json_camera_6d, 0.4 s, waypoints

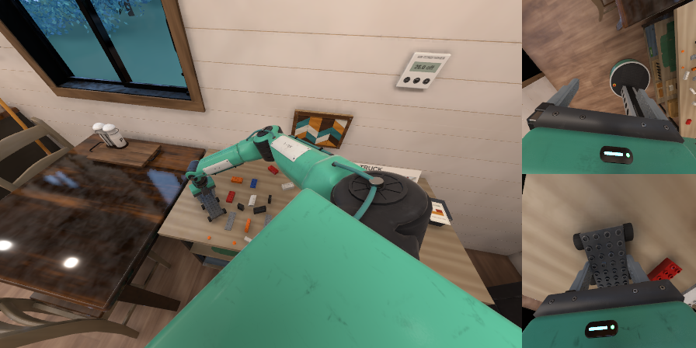R -282 123 914, 1 65 76, 83 -42 36, 63. L -502 279 148, 0 66 75, 70 -54 48, 110. Base. Head -46 49. Camera 797, 0 -66 -75
{"right": {"position": [-0.282, 0.123, 0.914], "rotation": [-0.556, -0.627, 0.545, 0.831, -0.425, 0.359], "gripper": 0.063}, "left": {"position": [-0.502, 0.279, 0.148], "rotation": [-0.719, -0.522, 0.459, 0.695, -0.539, 0.475], "gripper": 0.110}, "base": [0.000, 0.000, 0.000], "head": [-0.800, 0.848]}

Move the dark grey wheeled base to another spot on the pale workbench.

{"right": {"position": [-0.282, 0.123, 0.914], "rotation": [-0.553, -0.634, 0.541, 0.833, -0.420, 0.360], "gripper": 0.078}, "left": {"position": [-0.502, 0.279, 0.149], "rotation": [-0.719, -0.523, 0.458, 0.695, -0.539, 0.476], "gripper": 0.110}, "base": [0.000, 0.000, 0.001], "head": [-0.800, 0.848]}
